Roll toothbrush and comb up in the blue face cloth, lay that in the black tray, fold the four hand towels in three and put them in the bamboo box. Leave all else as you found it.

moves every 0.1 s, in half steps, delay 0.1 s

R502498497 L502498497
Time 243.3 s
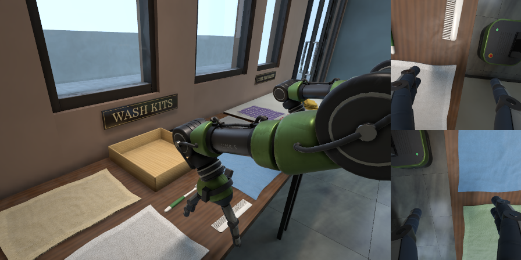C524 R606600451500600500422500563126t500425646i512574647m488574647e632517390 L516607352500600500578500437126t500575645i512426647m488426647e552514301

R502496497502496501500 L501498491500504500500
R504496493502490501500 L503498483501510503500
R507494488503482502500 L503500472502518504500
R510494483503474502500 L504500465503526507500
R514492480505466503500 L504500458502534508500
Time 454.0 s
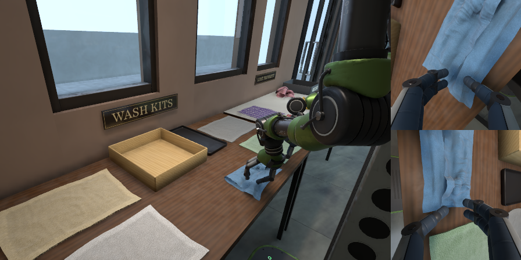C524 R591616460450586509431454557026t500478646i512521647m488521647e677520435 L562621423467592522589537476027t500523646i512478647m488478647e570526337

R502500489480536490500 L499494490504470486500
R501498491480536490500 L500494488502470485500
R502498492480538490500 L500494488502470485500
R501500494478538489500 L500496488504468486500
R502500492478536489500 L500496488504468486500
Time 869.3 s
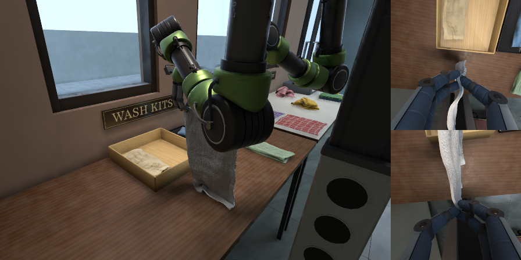C524 R531553392499600501565500576000t500498643i512512644m488505646e616526441 L493553424499600501565500576000t500515643i512499645m488501644e521531340

hold
hold
hold
hold
hold
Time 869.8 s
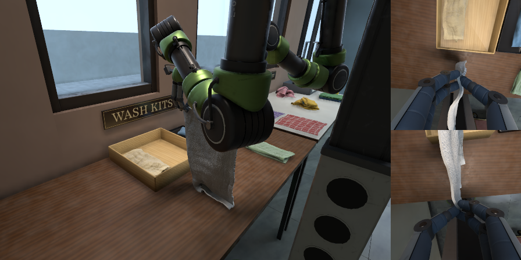C524 R531553392499600501565500576000t500498643i512512644m488505646e616526441 L493553424499600501565500576000t500515643i512499645m488501644e521531340

hold
hold
hold
hold
hold
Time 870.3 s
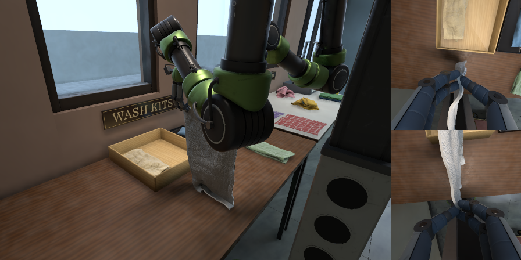C524 R531553392498600501565500576000t500498643i512512644m488505646e616526441 L493553424499600501565500576000t500515643i512499645m488501644e521531340

hold
hold
hold
hold
hold
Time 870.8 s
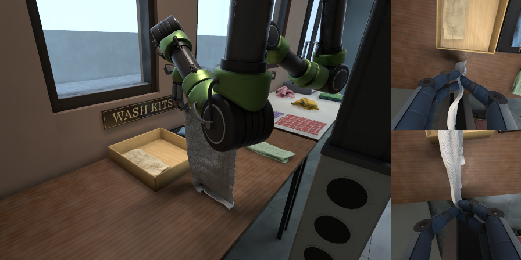C524 R531553392498600501565500576000t500498643i512512644m488505646e616526441 L493553424499600501565500576000t500515643i512499645m488501644e521531340

hold
R500494500 L501492498
R500486500 L500486500
R500476500500498500500 L500476500
R499468502 L497468501
R496460502 L496460502
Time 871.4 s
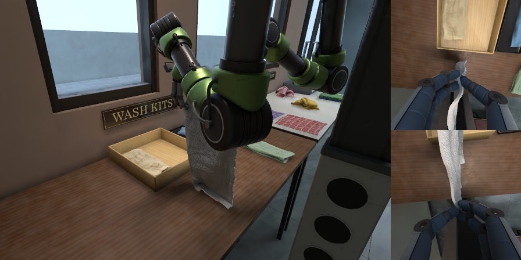C524 R531550392498600501565500576000t500498643i512512644m488505646e615527441 L493551424499600501565500576000t500515643i512499645m488501644e520531341

R496458502 L496456502
R497458501 L496456502
R497462501 L497460501500498500500
R497468501500498500500 L499468502
R500476500 L500476500
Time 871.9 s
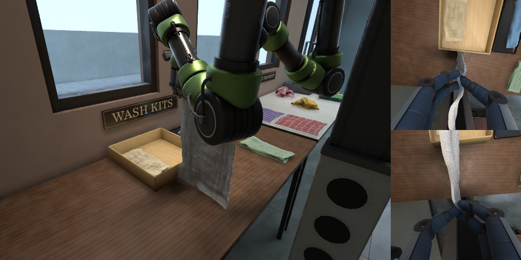C524 R530542393498600501565501576000t500498643i512512644m488505646e611528438 L492542425498600501564500577000t500515643i512499645m488501644e518531346

R501486498
R501492498 L501492498
hold
hold
hold
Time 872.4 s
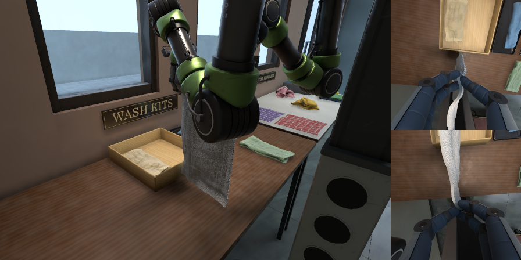C524 R530539393499600501564500577000t500498643i512512644m488505646e609529437 L492539425499600501564500577000t500515643i512499645m488501644e517531348

hold
hold
hold
hold
hold
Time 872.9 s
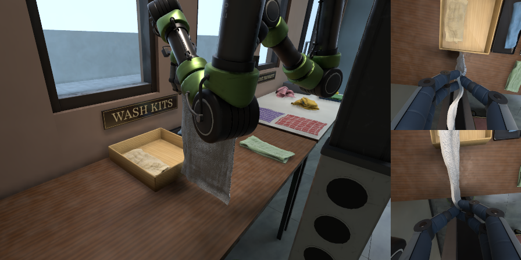C524 R530539393499600501564500577000t500498643i512512644m488505646e609529437 L492539425499600501564500577000t500515643i512499645m488501644e517531348

hold
hold
hold
hold
hold
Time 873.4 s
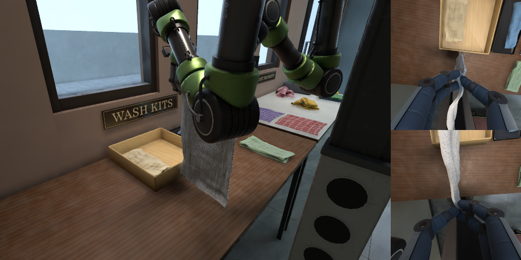C524 R530539393499600501564500577000t500498643i512512644m488505646e609529437 L492539425499600501564500577000t500515643i512499645m488501644e517531348

hold
hold
hold
hold
hold
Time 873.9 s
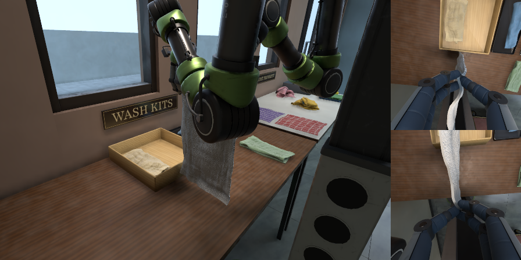C524 R530539393499600501564500577000t500498643i512512644m488505646e609529437 L492539425499600501564500577000t500515643i512499645m488501644e517531348

hold
hold
hold
hold
hold
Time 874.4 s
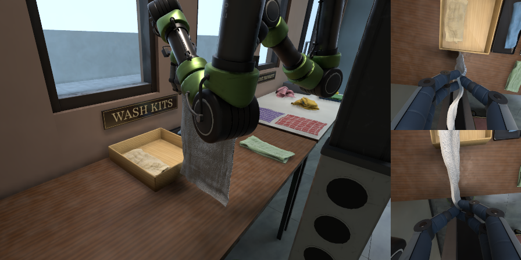C524 R530539393499600501564500577000t500498643i512512644m488505646e609529437 L492539425499600501564500577000t500515643i512499645m488501644e517531348

hold
hold
R499490495 L499490495502500501500
R493480489 L494480490502500504500
R486470485501500498500 L490468485505502508500
R482466483 L485464482507502509500
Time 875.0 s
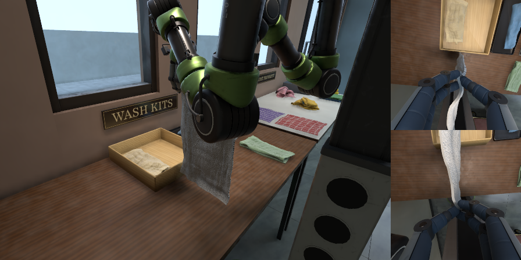C524 R529537392499600501564500577000t500498643i512512644m488505646e607529436 L491537424497600502564500577000t500515643i512499645m488501644e517531348

R478462487499502497500 L479460485508500510500
R475458492 L475460492508500510500
R468460502 L468462502507500509500
R464464513 L464466513505500508500
R460474525 L459472527
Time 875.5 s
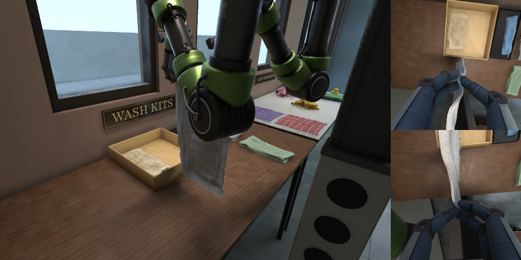C524 R523529391500600500565500576000t500498643i512512644m488505646e594531430 L485529423491599508565500576000t500514643i512499645m488501644e515531350

R456480534501500503500 L456480534
R456486539 L456486539
R457490542501500503500 L457490542498500499500
R457494542501500503500 L457492542
R458494540500500504500 L455494541
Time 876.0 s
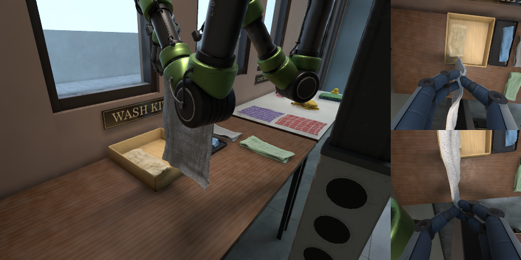C524 R512525400499600500565501576000t500498643i512512644m488505646e583531426 L474525432490599507565501576000t500514643i512499645m488501644e506528362

R455496541500500504500 L453494540500500500500
R453496540500500504500 L453496540501502498500
R453496540500500504500 L453496540499502497500
R453498540499500506500 L454496538
R454498538 L454496538498500499500
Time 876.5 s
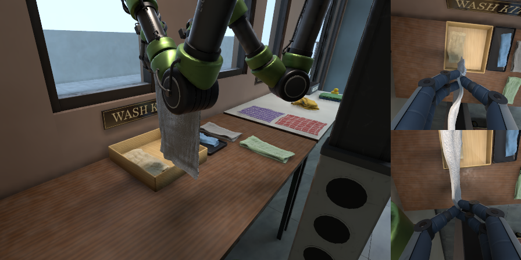C524 R502525408496600499565503576000t500498643i512512644m488505646e578530427 L464525440492599507565500576000t500514643i512499645m488501644e499525369

R454498538499500506500 L454496538
R452496537 L453498540498500499500
R452498537499500506500 L451498539
R449498535 L449498535
R448500532497500505500 L448500529500500500500
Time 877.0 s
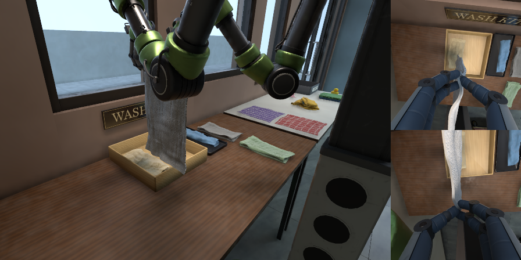C524 R490525417492600498564507576000t500498643i512512644m488505646e569529429 L452525449493600505565501576000t500514643i512499645m488501644e490519378

R448500529497500505500 L446500528
R448502529497500505500 L447500527500500500500
R447502527497500505500 L446500528500500500500
R445502526495500504500 L445502526
R447506522495500504500 L447506522500500500500
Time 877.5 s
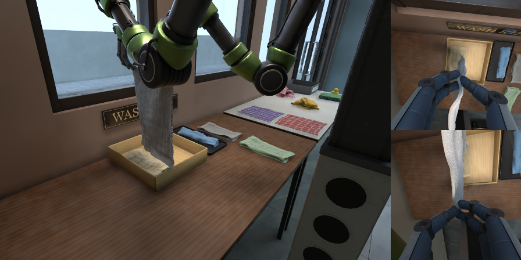C524 R477525423489599495564511576000t500498643i512512644m488505646e561526431 L440525456494600505565501576000t500514643i512499645m488501644e482512384

R450510517495500504500 L450510517
R456520507494500506500 L456518507498500499500
R463526499494500506500 L463526496
R471532490494500506500 L470530487499500497500
R477532484497500505500 L475532483
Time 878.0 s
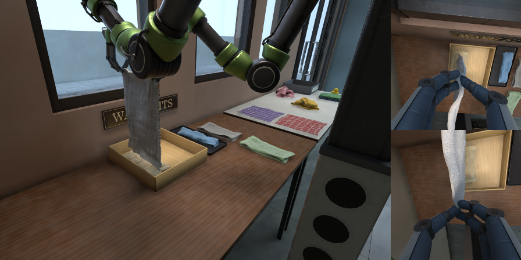C524 R467530425486599491564516575000t500498643i512512644m488505646e558525433 L430530457495600504565500576000t500515643i512499645m488501644e477509385

R481530482497500505500 L481530482
R486526485 L486526485
R492516490 L493516489
R498506496499500502500
R501500498 L501500498
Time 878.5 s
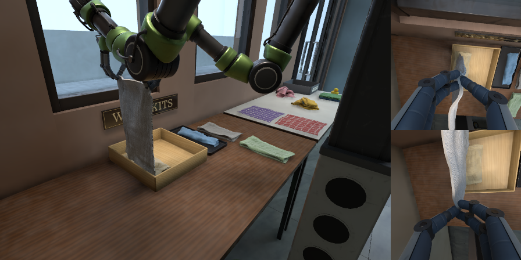C524 R464535422484598489563518575000t500498643i512512644m488505646e559526432 L426535454496600504565500576000t500515643i512499645m488501644e476510383

hold
hold
hold
hold
L503498499498500499500
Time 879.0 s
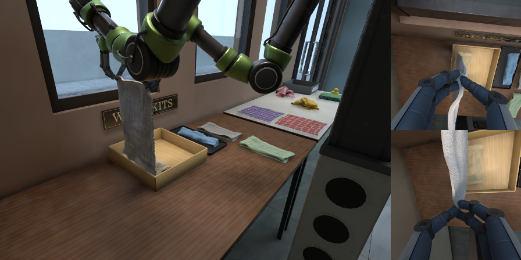C524 R464535422484598489563519575000t500498643i512512644m488505646e559526432 L426535454496600504565500576000t500515643i512499645m488501644e476510383

hold
hold
hold
hold
hold
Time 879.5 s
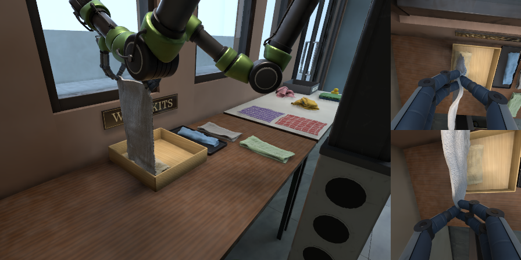C524 R464535422484598489563519575000t500498643i512512644m488505646e559526432 L426535454496600503565500576000t500515643i512499645m488501644e476509384

hold
R504498500
hold
hold
hold
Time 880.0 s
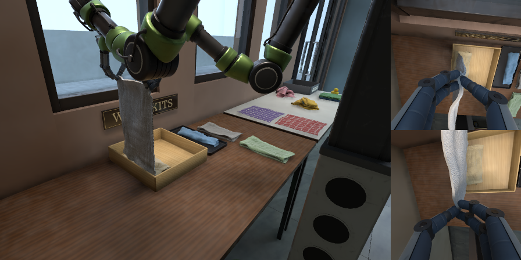C524 R464535422484598489563519575000t500498643i512512644m488505646e559526432 L426535454496600503565500576000t500515643i512499645m488501644e476509383

hold
hold
hold
hold
hold
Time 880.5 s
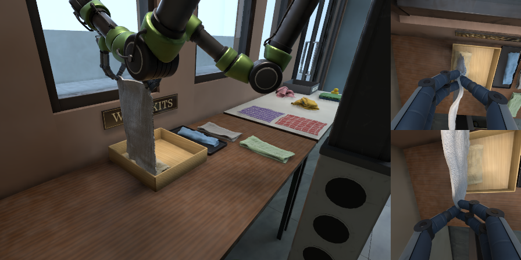C524 R464535422484598489563519575000t500498643i512512644m488505646e559526432 L426535454496600503565500576000t500515643i512499645m488501644e476509383

hold
hold
hold
hold
hold
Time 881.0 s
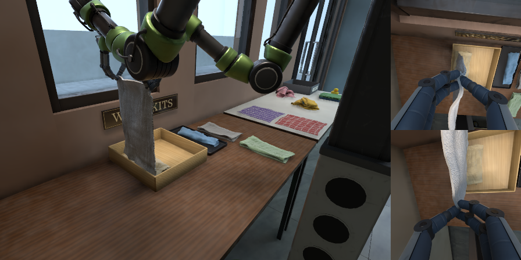C524 R464535422484598489563519575000t500498643i512512644m488505646e559526432 L426535454496600503565500576000t500515643i512499645m488501644e476509383

hold
hold
hold
hold
hold
hold
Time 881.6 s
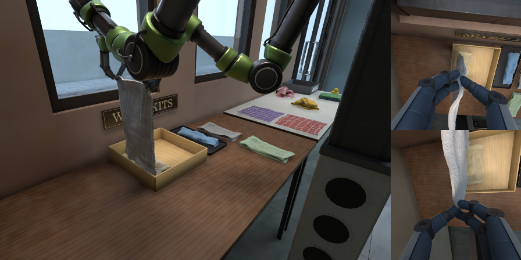C524 R464535422484598489563519575000t500498643i512512644m488505646e559526432 L426535454496600503565500576000t500515643i512499645m488501644e476509383

hold
hold
R503504499 L503504499
R504510500 L504510500
R507518504498498499500 L509516505
R511520509 L513518513
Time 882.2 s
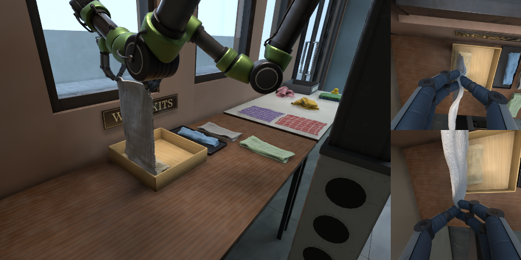C524 R464536422484598489563519575000t500498643i512512644m488505646e560526432 L426536454496600503565500576000t500515643i512499645m488501644e476510383

R519520518501500498500 L520518521
R527516525 L526516527
R529514529504500498500 L531514530
R531512530 L531512530502498501500
R530512532504500498500 L531512530
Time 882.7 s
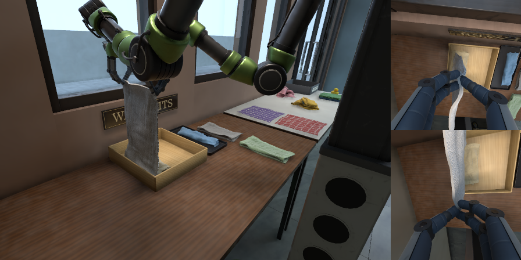C524 R468540427486598490563517576000t500498643i512512644m488505646e563527432 L431540460496600503565500576000t500515643i512499645m488501644e479510385

R530512532504500498500 L530512532
R528514531504500498500 L529514529
R528518528504500498500 L529518529
R526522527504500498500 L526522527
R525526524 L524526526
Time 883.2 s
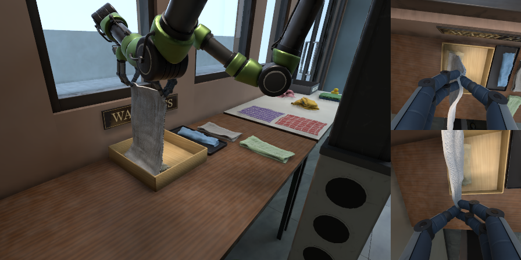C524 R475544435487599492564514576000t500498643i512512644m488505646e569529433 L437544467496600504565500576000t500515643i512499645m488501644e482510387

R523528523502500497500 L523528523
R523530523502500497500 L523528523
R523528523504500498500 L523528523
R523530523 L523528523
R523530523503500499500 L523528523
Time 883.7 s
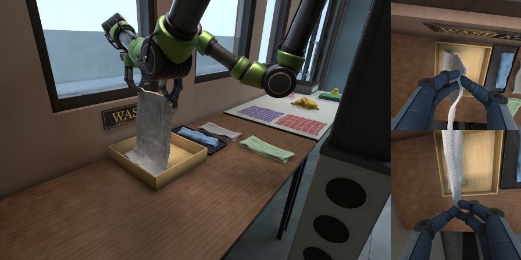C524 R479550440489599494564512576000t500498643i512512644m488505646e573529433 L441550472496600503565500576000t500515643i512499645m488501644e484510389

R523528523503500499500 L524528522
R523528523504500498500 L523528523
R523528523 L523528523
R522528522 L523528523
R522528522504500498500 L523528523
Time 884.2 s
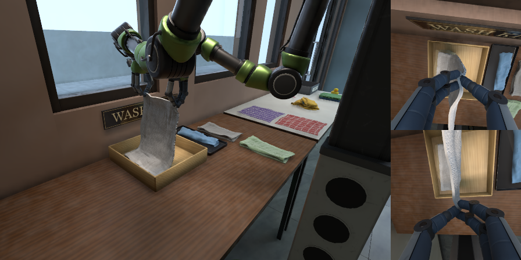C524 R484557446490599496564509576000t500498643i512512644m488505646e577530432 L446557478496600503565500576000t500515643i512499645m488501644e486510391

R521528519 L522526522
R519526518 L519522518
R517520515 L517518515
R512514512 L513512510
R509508505501500498500 L507508504
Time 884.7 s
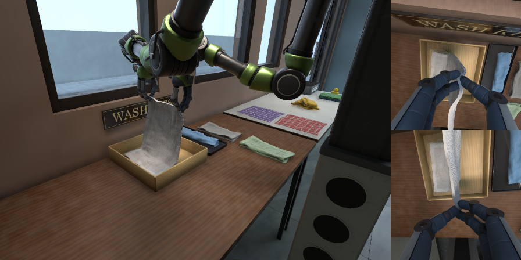C524 R488563450491600497564508576000t500498643i512512644m488505646e581530432 L450563483496600503565500576000t500514643i512499645m488501644e487509393

hold
hold
hold
hold
R501498498
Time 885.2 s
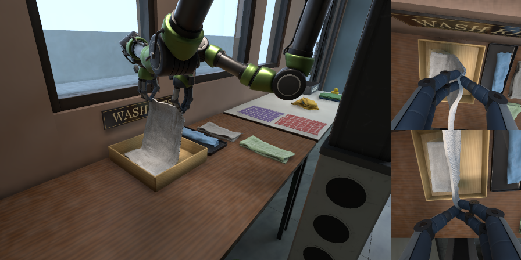C524 R489563451492600497564507576000t500498643i512512644m488505646e581531432 L451563483496600504565500576000t500514643i512499645m488501644e488509394

hold
R499498497
hold
hold
hold
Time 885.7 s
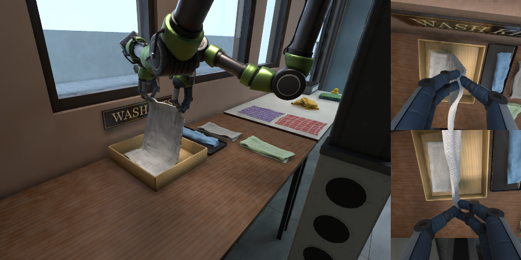C524 R488563451492600498564507576000t500498643i512512644m488505646e581530432 L451563483496600504565500576000t500514643i512499645m488501644e488509394

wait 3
R501498498
L501496498
Re496510502 Le497506505
Re493518503 Le497514505
Re491528504 Le497524505
R501496498e488532504 Le497528505
Re487536506 Le497532505
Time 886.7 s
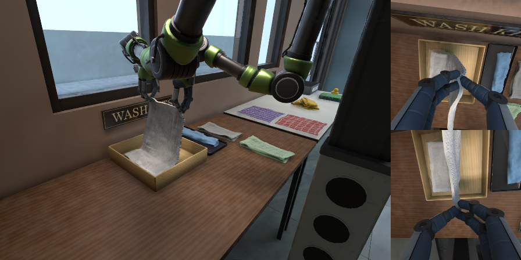C524 R488563451492600498564507576000t500498643i512512644m488505646e580533432 L451563483496600504565500576000t500514643i512499645m488501644e488511394

R501496498e484540507 Le496536507
Re482544508 Le495538509
Re480546509 Le495540509
Re478546510 Le494540510
Re478546510 Le494540510
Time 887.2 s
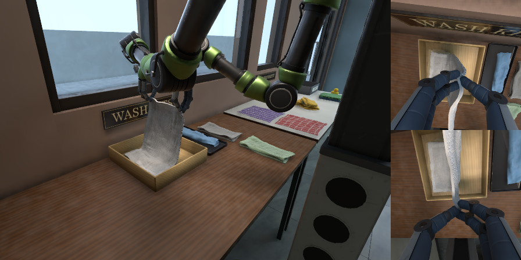C524 R488563451492600498564507576000t500498643i512512644m488505646e577542433 L451563483496600504565500576000t500515643i512499645m488501644e487520395

Re477546512 Le493538512
Re475546511 Le493538512
Re474546512 Le493538512
Re472546511 Le493538512
Re475540511 Le493534512
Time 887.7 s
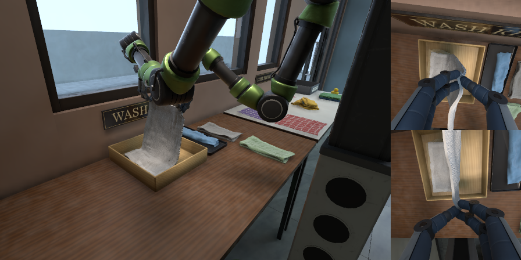C524 R488563451492600498564507576000t500498643i512512644m488505646e573552435 L451563483496600504565500576000t500515643i512499645m488501644e486529396

R501500498e478534510 Le493526512
Re482526508 L501498498e494520510
Re486520508 Le495516509
hold
hold
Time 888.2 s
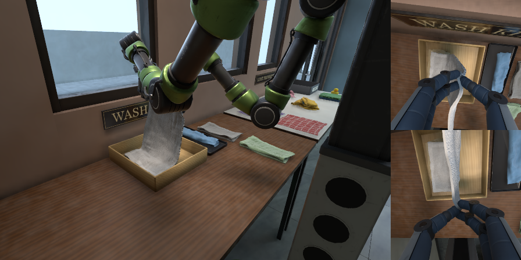C524 R488563451492600498564507576000t500498643i512512644m488505646e568559437 L451563483496600504565500576000t500515643i512499645m488501644e485536398

hold
hold
hold
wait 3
R497502493 L499502495500502500500
R493504489499502502500 L494504487
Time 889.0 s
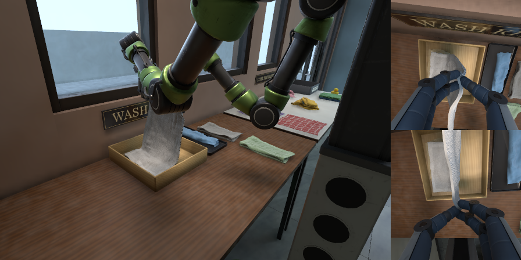C524 R488563451492600498564507576000t500498643i512512644m488505646e568560437 L451563483496600504565500576000t500515643i512499645m488501644e485536398

R486506480 L486506480
R481508473499504502500 L482508475500502500500
R477510468 L478510471499504502500
R474510466499504502500 L476512467
R472512465 L475514464498504499500
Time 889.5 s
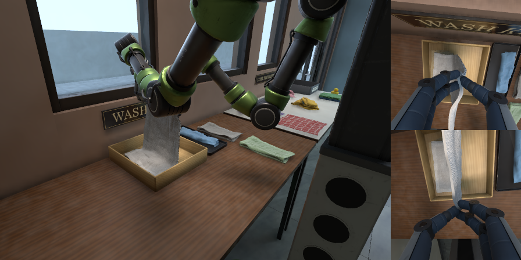C524 R484565446491600497566508575000t500498643i512512644m488505646e568560436 L447565479496600503566500575000t500514643i512499645m488501644e484537396

R472514465498504503500 L476516467
R475520469498502503500 L478522471500502500500
R478526471 L478526471
R480530472498500503500 L480530472499502502500
R480532472 L481530473
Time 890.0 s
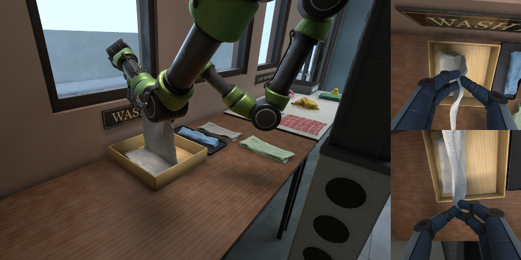C524 R478569439490599496567510574000t500498643i512512644m488505646e567560434 L441570472496600503567500574000t500514643i512499645m488501644e482540392

R479530473496500502500 L480530474
R479530473 L480530474
R480530472496500502500 L479530473
R480530472498502503500 L480530472
R481532473498502503500 L481530473
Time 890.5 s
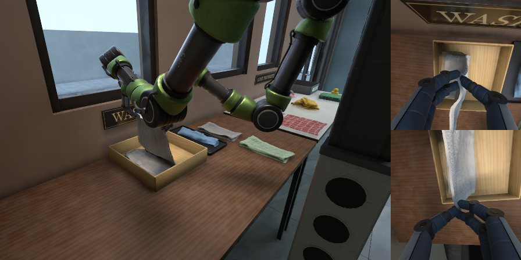C524 R473577433489599494567512573000t500498643i512512644m488505646e568560433 L436577467496600503568501573000t500514643i512499645m488501644e482542388

R481530473 L481530473
R480532474498500503500 L480530474
R479530473496500502500 L480530474500502500500
R479530473496500502500 L480528474
R479530473 L480528474
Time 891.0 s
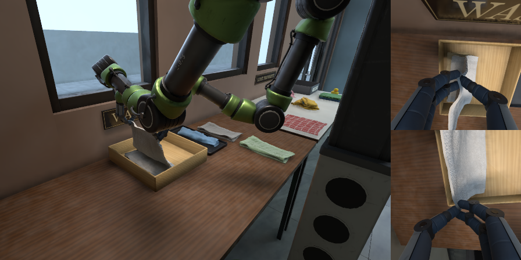C524 R468584427487599492567515573000t500498643i512512644m488505646e568560432 L432584461496600503568501573000t500514643i512499645m488501644e481543385

R480530472498500503500 L480530474
R480530472 L482530475
R482528475498500503500 L482528475
R483526478 L484524476
R487520483 L488520481
